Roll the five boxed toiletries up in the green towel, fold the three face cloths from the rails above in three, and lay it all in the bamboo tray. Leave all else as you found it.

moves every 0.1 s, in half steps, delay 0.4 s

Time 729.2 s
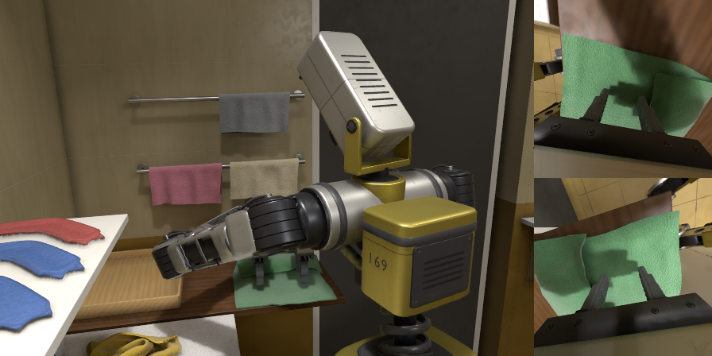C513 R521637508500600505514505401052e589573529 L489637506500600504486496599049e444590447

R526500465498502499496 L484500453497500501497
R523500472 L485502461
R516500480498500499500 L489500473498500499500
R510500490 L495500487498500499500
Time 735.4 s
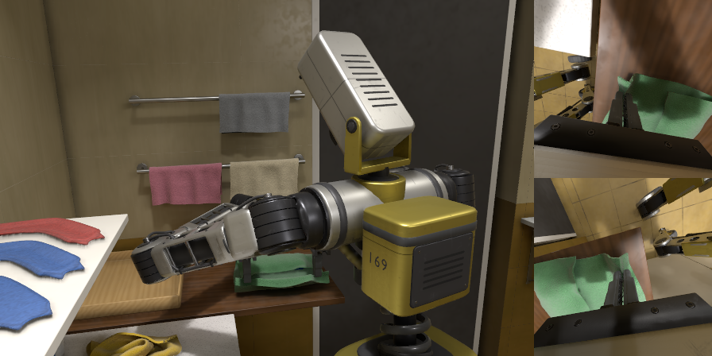C513 R531630501500600500513500401004e596571531 L481630494500600500486500599004e438587437

R495480535 L495480533e502468526
R494480537 L495480535e507474529
R495482540 L494482537e511486527
R495486540 L494486537e512490525
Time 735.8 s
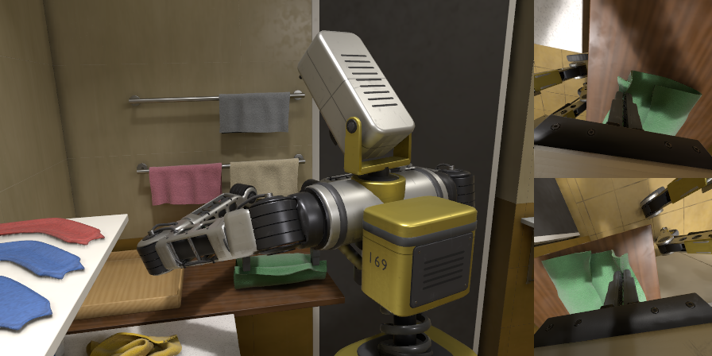C513 R531625507500600500513500401004e598568531 L481625500500600500486500599004e439584443

R495492540503500499500 L496492538
R495498540 L496498538
R494500542503500502500 L495500540504500501500
R492502543503500502500 L494502542
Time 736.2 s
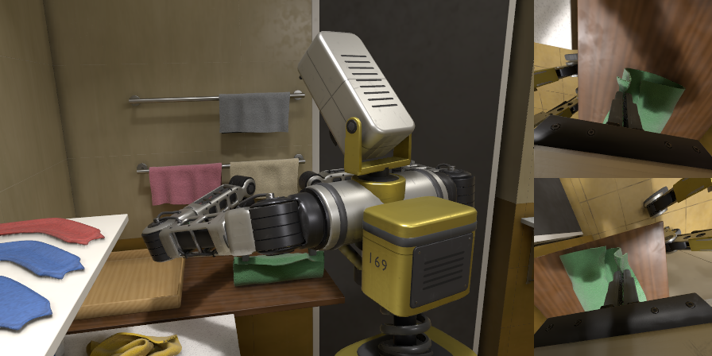C513 R530621515500600500513500401004e600565532 L480621508500600500486500599004e440579448

R494502542504500501500 L494504542504500501500
R494504542504500501495 L495504540
R495504540504500501500 L496504538504500501500
R494506537 L494506537
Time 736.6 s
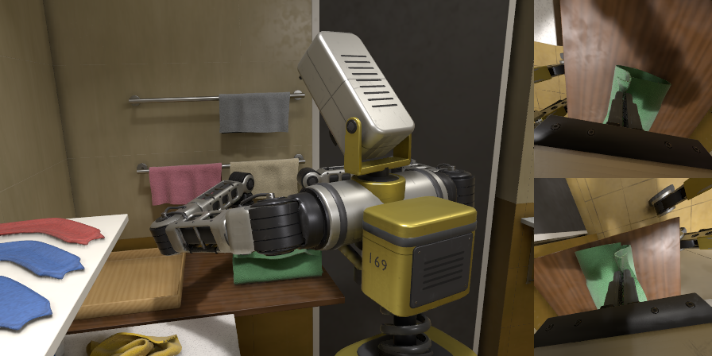C513 R528620525500600502513502401004e600564532 L478620517500600501486499599004e444578455

R494510537504500501500e493496500 L494508537504500501500
R494512537504500501500 L495512535504500501500
R494514537504500501500 L496514534506500502500
R496516534504500501500 L495516533
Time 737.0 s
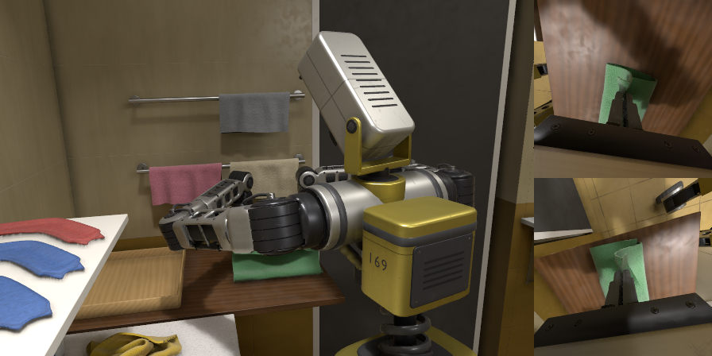C513 R527621533500600504513504401003e600565532 L478621525500600504486496599004e447577458

R495516533504500501500 L496516531504500501500
R496516531504500501500 L497516529504500501500
R495514528504500501500 L495516528504500501500
R496514527506500502500 L496514527504500501500
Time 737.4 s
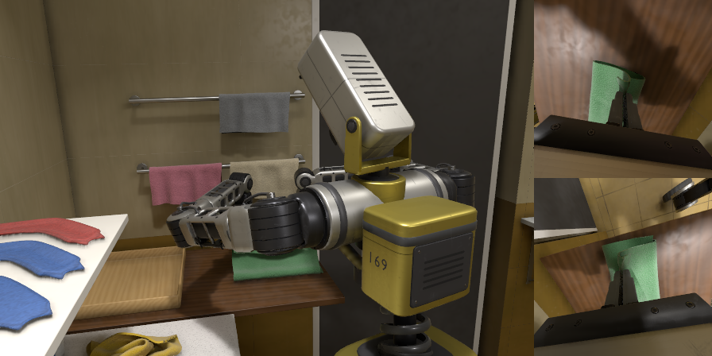C513 R526624541500600507513507401003e598565531 L477624532499600507486493599004e451577462

R496514527506500502500 L496512524506500502500
R496514524504500501500 L496514524506500502500
R495512521504500501500 L495512521504500501500
R498510518504500501500 L496512517
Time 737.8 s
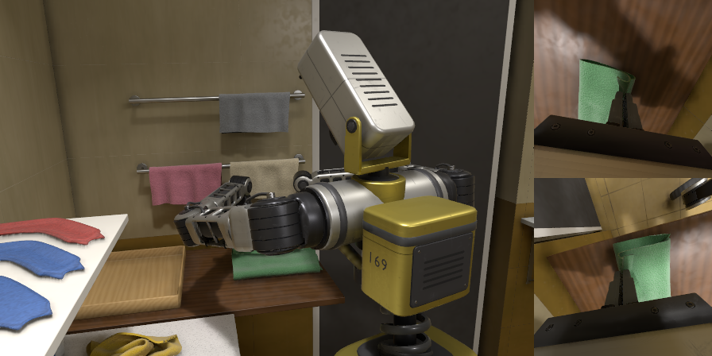C513 R525627547499600510513510401003e597566531 L476627539499600509486491599004e454578465

R498508513 L499508512503500499500
R499506509 L500506507
L499502504502500501500
hold
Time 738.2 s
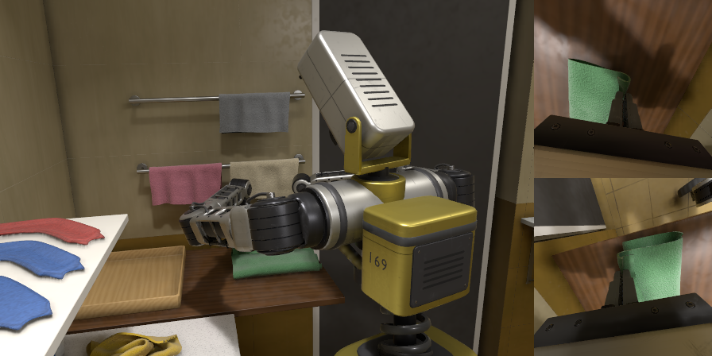C513 R524630553498599513513514402003e595568531 L475630544498599512486488598004e457579467

hold
hold
R501502503502500501500 L498500503
R500502507 L498502506503500499500
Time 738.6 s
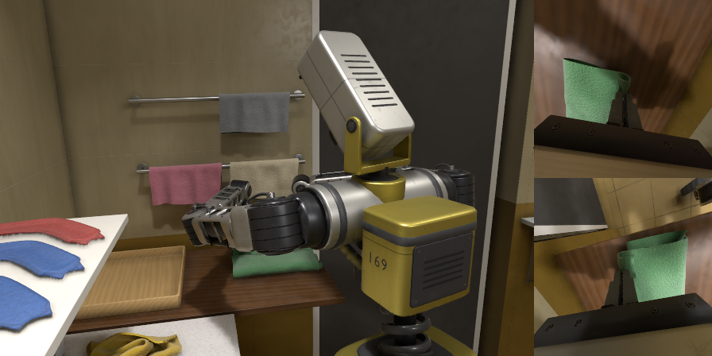C513 R524631554498599514513514402003e595568531 L475631545498599513487487598004e458579468

R499504509503500499500 L500502510
R498504511504500501500 L499504512503500499500
R498506513504500501500 L498504513503500502500
R500506514504500501500 L498506513503500502500
R499506512 L499506512504500501500
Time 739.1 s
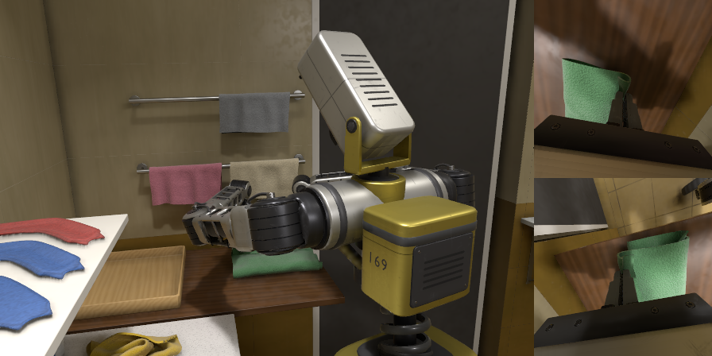C513 R524631554498599514513514402003e595568531 L475631546498599514487486598004e458579468

R499508509 L499506509
R499508509502500501500 L500508507
R499508509 L500510507
R499510509503500499500 L500510507502500501500
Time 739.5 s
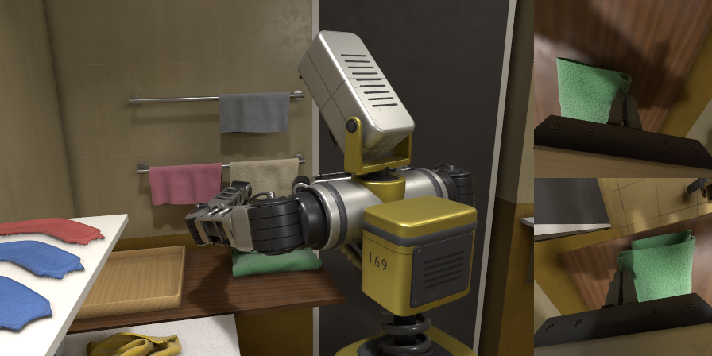C513 R524632557498598517513517402003e594569531 L474632549497599517487483598004e460579469

R500512507503500499500 L498510506
R499510504 L498510503503498499500
R501508503 L501510503
R501508503 L501506503
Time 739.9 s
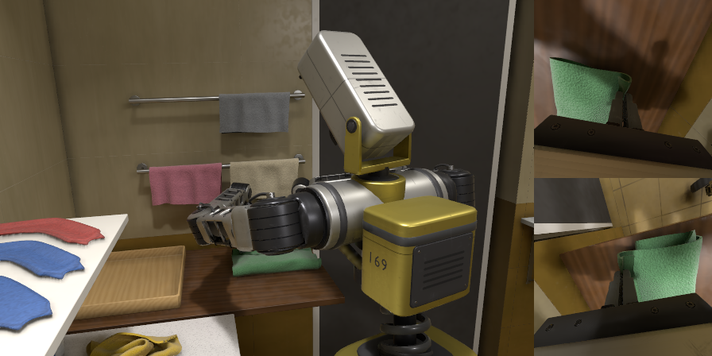C513 R524634559497598518513518403003e594570531 L474634550498598518487482598004e461580470

R501506503 L499504502
L500502500
hold
hold
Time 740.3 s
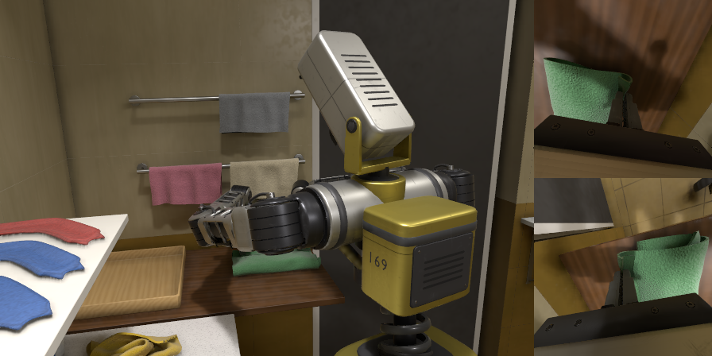C513 R524636560498598519513519403003e594570530 L474636551497598519486481597004e462580470

hold
R501504498 L500506500
R499508497 L501512498
R501510498 L499512497
R500510500500500500511 L499508497500500500510
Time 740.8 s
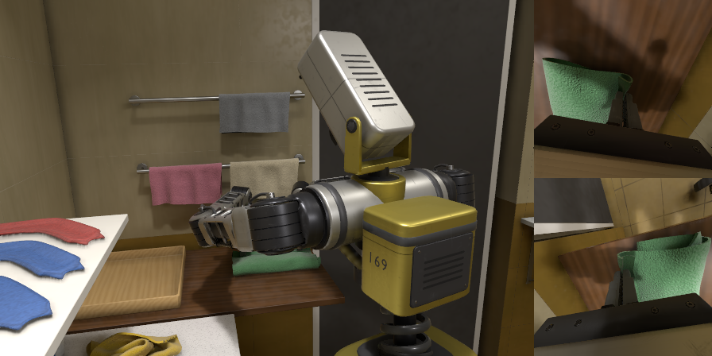C513 R524636560498598519513519403003e593571530 L474636551498598519486481597004e462581470

L500506500
R499502502502500501509 L499502504500500500506
R499498504
R499496504500500500500 L499496504
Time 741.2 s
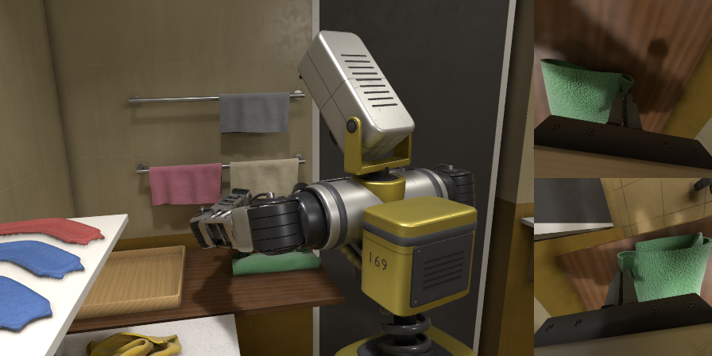C513 R524638560498598519513519403003e593572530 L474638551497598519486481597006e462582469

R499490504e496488502 L501490503
R500482500 L501480503
R501472496 L501472498
R500466493500500500504 L502466494500500500504
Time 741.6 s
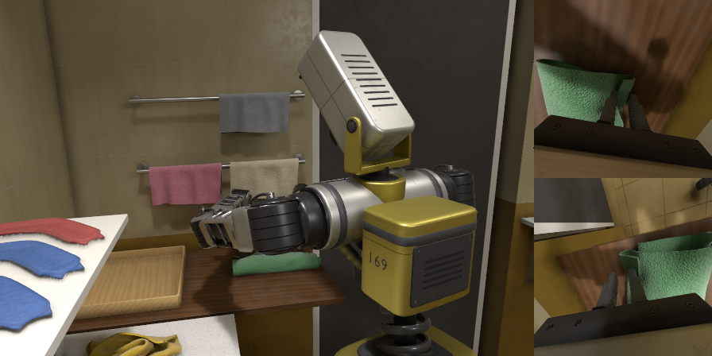C513 R524638561497598519513520403020e593572530 L474638551497598519486481597020e463582470

R500460493 L501462491
R502460489 L501460488
R503464488 L502464487
R503472488 L502472487
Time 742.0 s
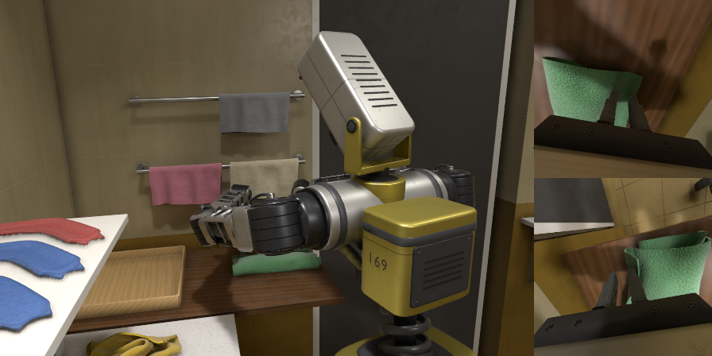C513 R524633560497598519513520403024e594568531 L474633551498598519486481597024e461580470

R501486491 L500486493
R501496498500500500503 L501496498
hold
R500500500
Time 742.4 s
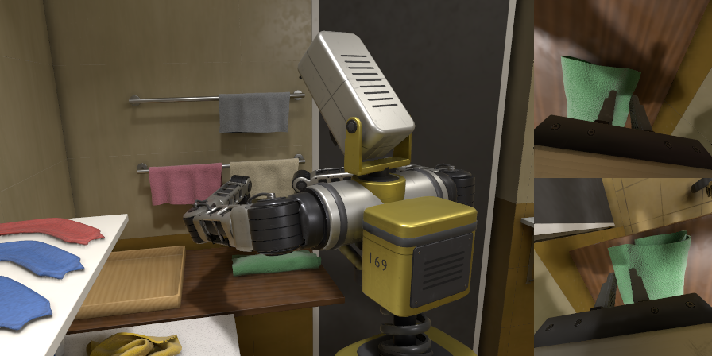C513 R524626558497598520513520403024e595566531 L475626549497598519486480597024e459578469

hold
hold
hold
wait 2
R503500499 L503500499 B501500501
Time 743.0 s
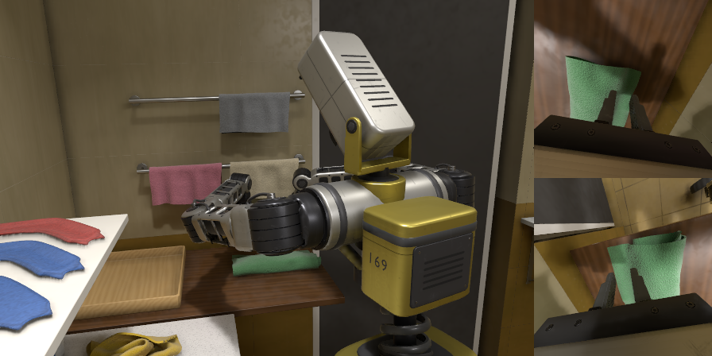C513 R524625557497598520513520403027e596565531 L475625548498598519486481597024e458577468

R505500496 L505500496 B502500502
R506500495 L506500495500502500500 B504500503
R508500491498502499500 L507500493 B505500504
R510502490 L510500492 B506500505
R512502489500502500500 L511502491 B507500506
R515500489 L514502490500502500500 B508500507
R518500488500502500500 L516502491 B509500508
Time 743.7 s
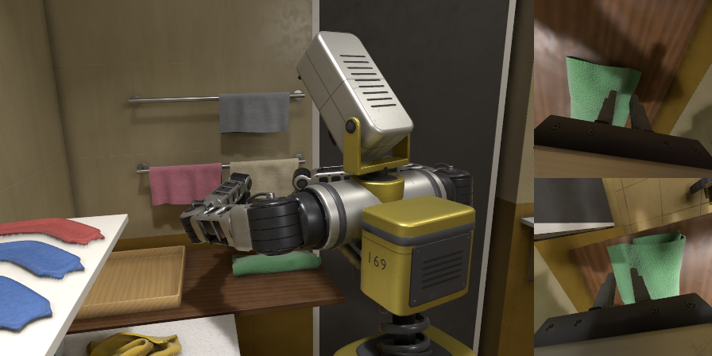C513 R524625557497598520514520403027e596565532 L474625548498598519486481597024e457577468

R519500487 L519500491500504500500 B509500509
R522500486500504500500 L521498491 B510500509
R523500485 L524500490500504500500 B510500509
R525500486500504500500e524494501 L525500493 B511500509
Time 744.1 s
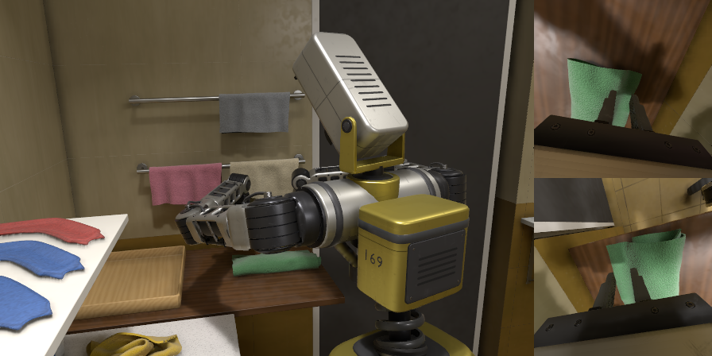C513 R523625557497598519514520403027e596565536 L474625547497598519485480597024e454578468

R526500485e527492500 L523500492500504500500 B511500509
R527500485500504500500 L524500491500504500500 B511500509
R525500487 L525502491498504499500 B510500509
R525500487498504499500 L526500493498504499500 B510500509
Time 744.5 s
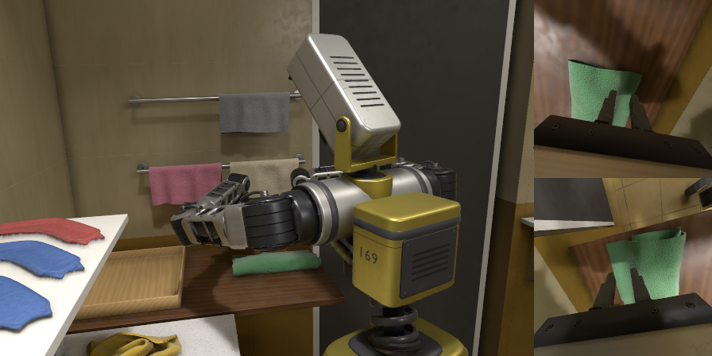C513 R522625557497598519515520403027e596565541 L473625547497598519485480597024e451579469

R526500487498504499500 L523500493500504500500 B510500509
R523500488500504500500 L521500494 B509500508
R522500489 L519500495500502500500 B508500507
R520500491500502500500 L521498497500504500500 B507501506
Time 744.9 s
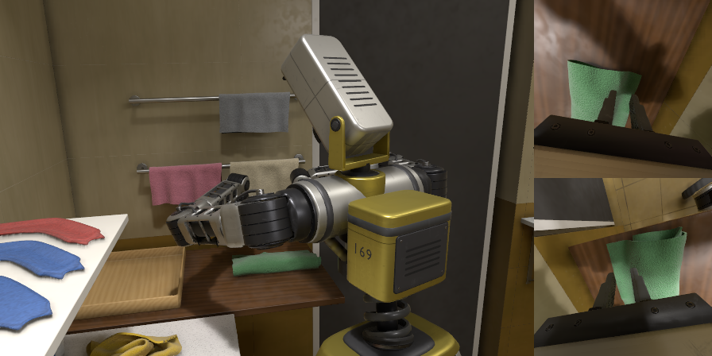C513 R522625557497598519515520403027e596564547 L473625547498598519485481597024e448580470

R519500493498504499500 L518500497 B506501505
R515500494 L514500499500502500500 B505500505
R512500495500502500500 L514500499500502500500 B504499504
R513500498 L513500500 B503500502
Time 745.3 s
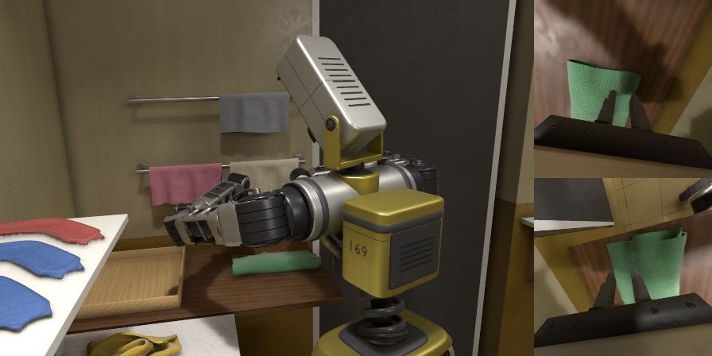C513 R523625557497598520515520403027e596564551 L473625547497598519485480597024e446581472

R508500499500502500500 L509500502500502500500 B502500501
R504500498
R504500498 L504500501500502500500
R507500498 L506500500 B501500501
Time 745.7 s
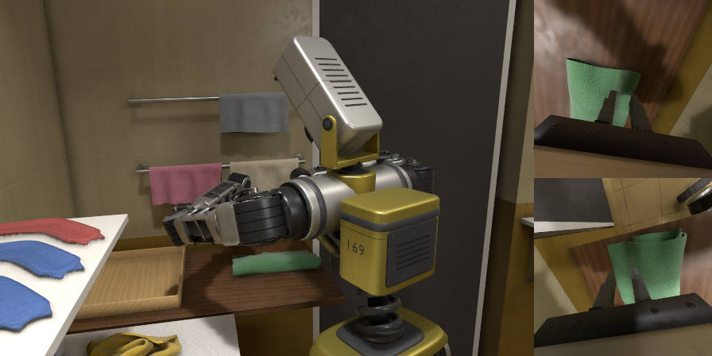C513 R523625557497598519514519403027e596564553 L474625548497598519485480597024e445581473

R505500497 L505500497 B502500502
R504500495500502500500 L504500495 B504500503
R507500495 L504500495 B504500504
R508500494 L507500495 B504500504
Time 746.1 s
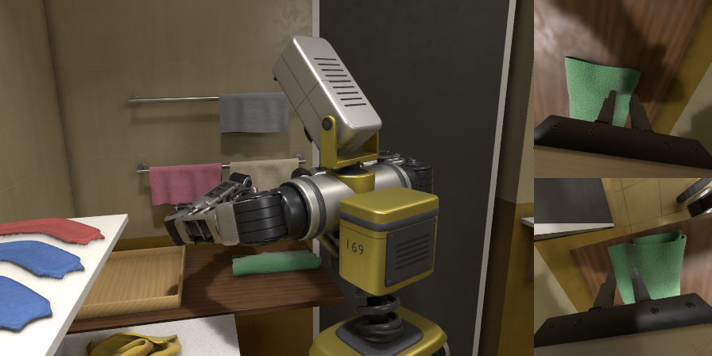C513 R524625557497598519514519403027e597564553 L475625548497598519486480597024e446581473

R511500494 L510500495500502500500 B505500504
R512500492500502500500 L512500495 B505500504
R511502494 L511502497 B505500505
R512500492500502500500 L512500495500502500500 B505500505
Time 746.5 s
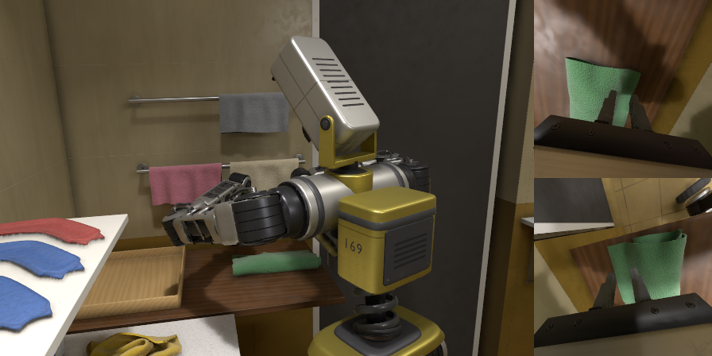C513 R523625557497598519514519403027e596564555 L474625548497598519486480597024e445581473

R512500492 L512500495 B505500504
R511500494500502500500 L511500497500502500500 B505500504
R511500497 L510500498 B504500504
R510500495 L508500500500502500500 B504500503
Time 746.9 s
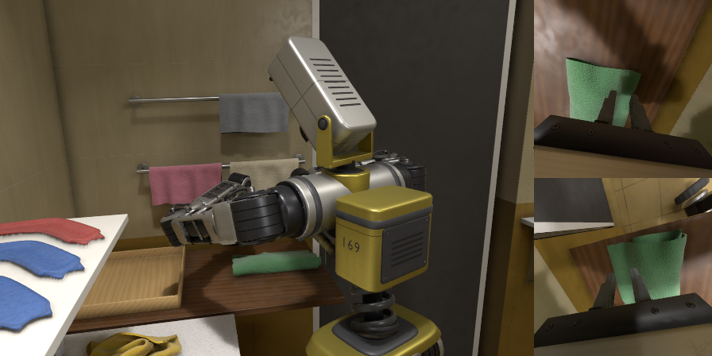C513 R523625557497598519514520403027e596564557 L474625548497598519485480597024e443582474

R499500499 L500500500500500500500 B500500499
R494500503
R499500501
R500500500
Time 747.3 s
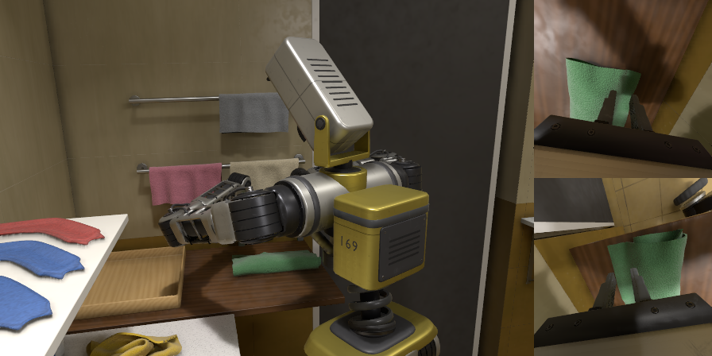C513 R523625557497598519514520403027e596564559 L474625548497598520485480597024e442582474

hold
hold
hold
hold
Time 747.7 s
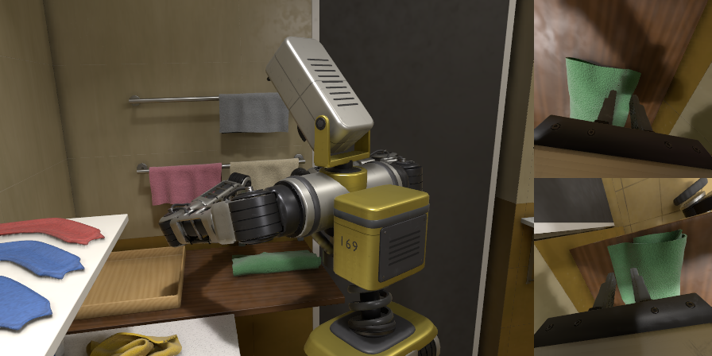C513 R523625557497598519514520403027e596564559 L474625548497598520486480597024e442582474

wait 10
B500500499
R499500501 L499500501 B499500498
R497500503 L497500503 B498500498
R496500502 L497500503 B500500501
L497500500
hold
L497500497499496499500
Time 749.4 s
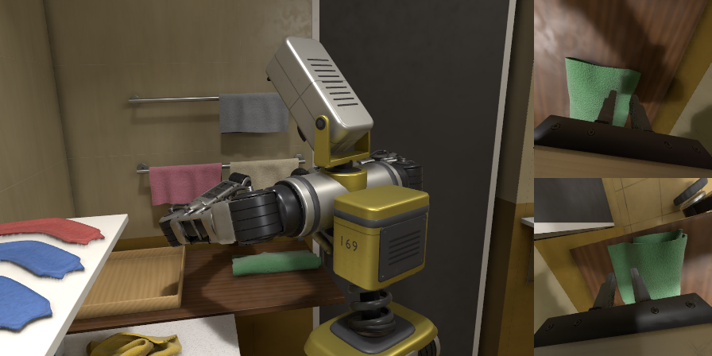C513 R523625557497598519514520403027e596564558 L474625548497598519486480597024e442582474

R503500497499500501500 L493498493499490499500
R504500496497500500507 L484498488496484499503
R503500494496500502500 L477496481494478497500
R502500491496498502508 L471494476493472496500
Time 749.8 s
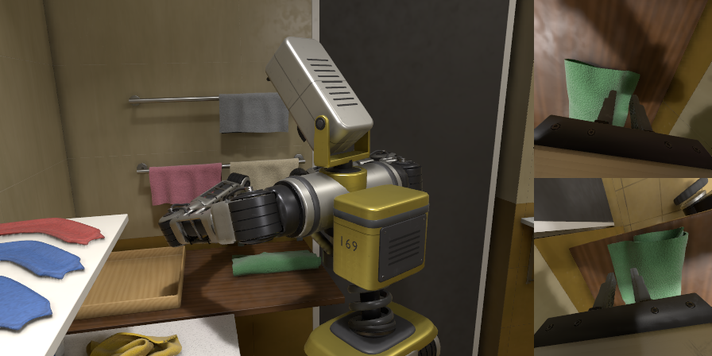C513 R523625558497598519514519403027e595564558 L473625548497598519486480597024e442582474

R502500491494498503500 L466494472491468495500
R502500491494500503506 L468496470491468495500
R504500490 L468496470493468496500
R504500490496500502506 L468496470493466496500
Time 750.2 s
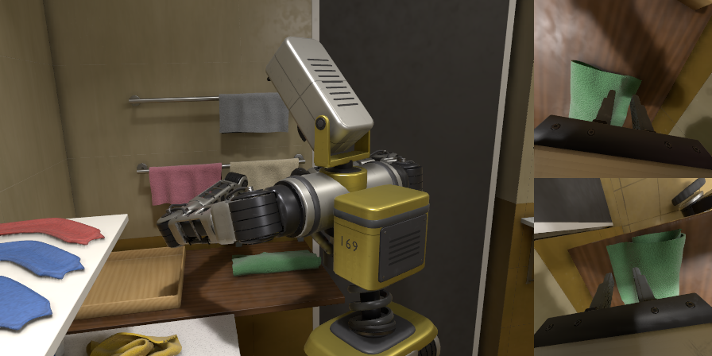C513 R523625557496598517514518403039e597565558 L469624545496599516472484595027e440582472

R502500491494500503500 L468496470491466495500
R502500491494500503505 L469498472491468495503
R504500490494500503500 L468500470490468496500
R504500490494498503506 L469500472493466496500
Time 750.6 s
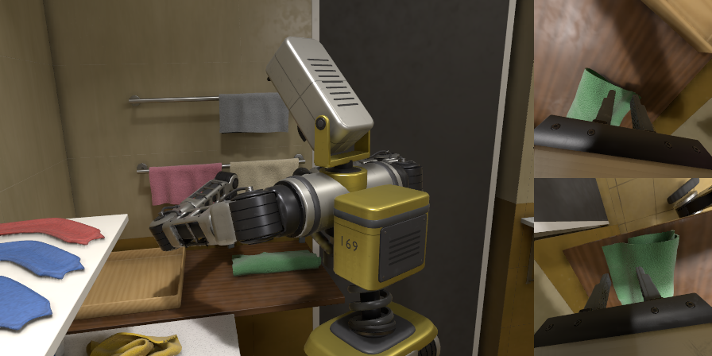C513 R524625554495599514514515402051e598565558 L462623539497600509450490586027e437583468

R502500491 L468500470494466497500e481494474
R502500491497500503507 L468500470496468499500e479490473
R501500490496500504500 L468498470499466499500
R504500490494500503506 L468500467499466499500
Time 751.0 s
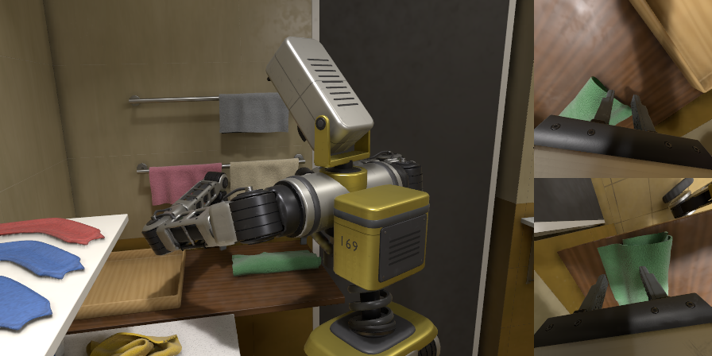C513 R525625553493599510514511402056e600565558 L456623533499600503432497573030e435583465

R504500490494500503500 L466502466499466499500
R502500491496500502507 L466502469500466500503
R502500491496500502500 L468502467500466500500
R504500490494500503506 L468502467500466500500
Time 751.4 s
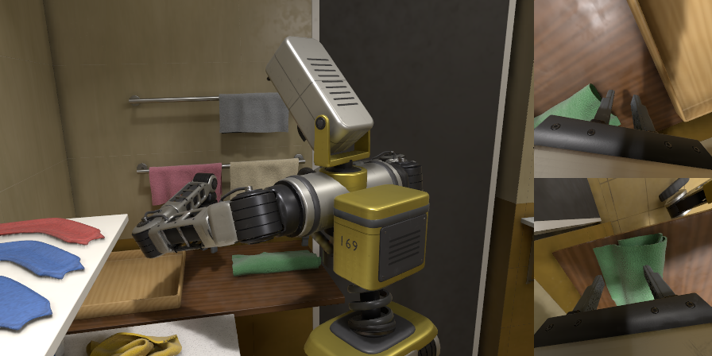C513 R525625551490599508514509401069e602566557 L449623527500600500416500554030e431582459

R504500490496500504500 L468504467500466500500
R504500490497500503506 L470504470500466500500
R502500491496500502500 L472504471500466500500
R502500491494500503507 L475506474499468499500
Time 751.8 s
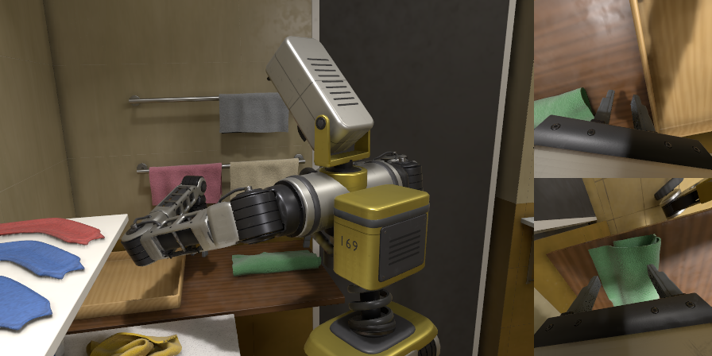C513 R526625549488599504514505401088e604566557 L441623519500600500404500528030e426583449

R504500490496500504500 L476506478499468499500
R505502488496500504506 L479510481499472501500
R504506490496500502500 L484520485499482501500
R502508491496500502503 L488524489500490500503
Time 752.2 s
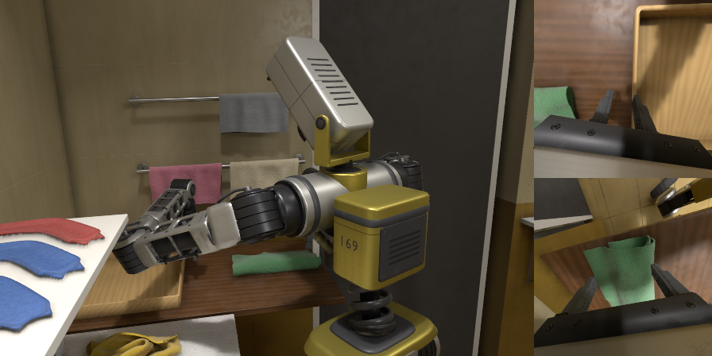C513 R526625547486599501514503401094e605566556 L436624513500600501400500506033e425584444

R501506493 L491520495500492500500
L496512496
R501502499
hold
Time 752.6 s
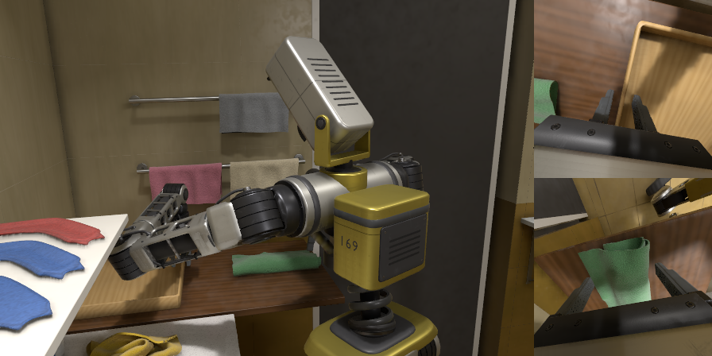C513 R527626544484599498514500401110e608567555 L431627509500600500401500485034e424586438

hold
hold
hold
hold
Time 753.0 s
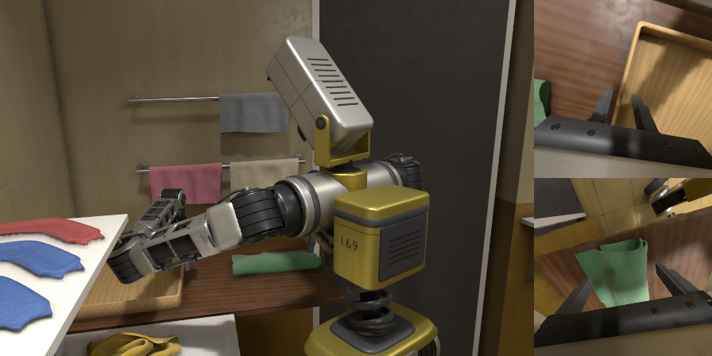C513 R528626544483599497514499401110e608567555 L430629508500600500402500483036e424586438

L500500503
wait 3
L503504500
L503510500
L503516500
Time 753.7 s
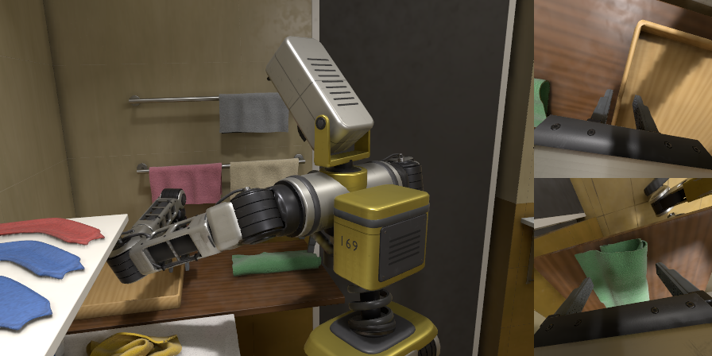C513 R528626544483599497514499401110e608567555 L430629509500600500401500483036e424586438

L504518501501500499495
L504522501
L503524500501500501497
L501522499
L501518499
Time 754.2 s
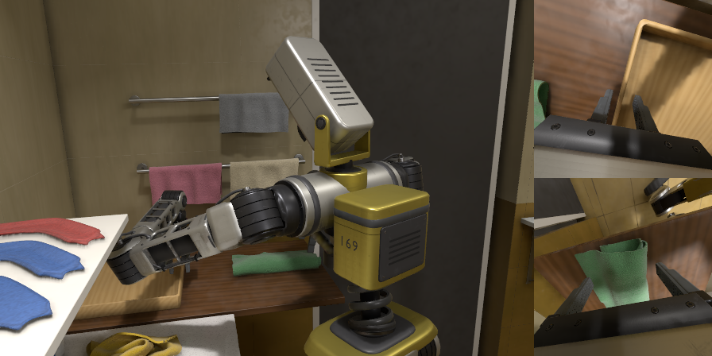C513 R528626544483599497514499401110e608567555 L431631509500600500401500483036e424587438

L500514500
L499510501
hold
L500500500500500500497
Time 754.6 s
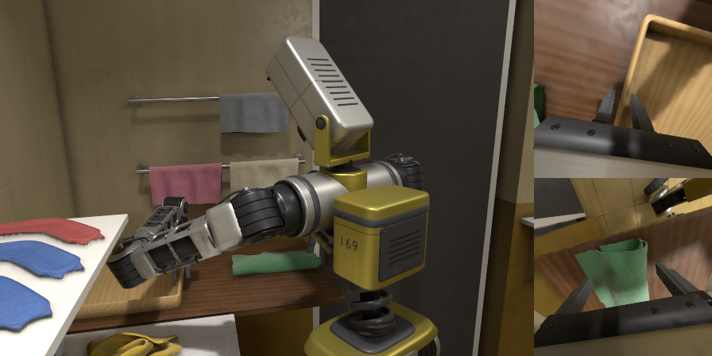C513 R528626544483599497514499401110e608567555 L431636509500600501401500483028e425589437

hold
hold
hold
hold
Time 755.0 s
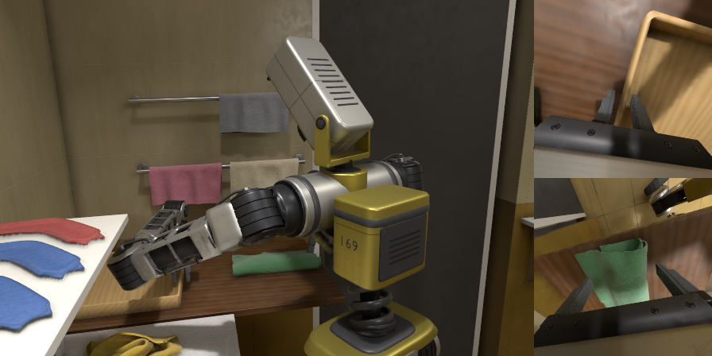C513 R528626544483599497514499401110e608567555 L431638509500600501401500483028e425589437

L500500500500500500475
hold
hold
hold
hold
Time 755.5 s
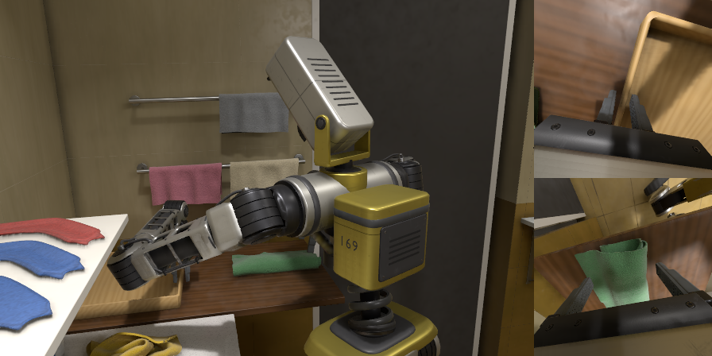C513 R528626544483599497514499401110e608567555 L431638509500600500401500483011e425589437

hold
L508500500
L517500499
L527500500
L533500500
L538500500e502500507
L541500500
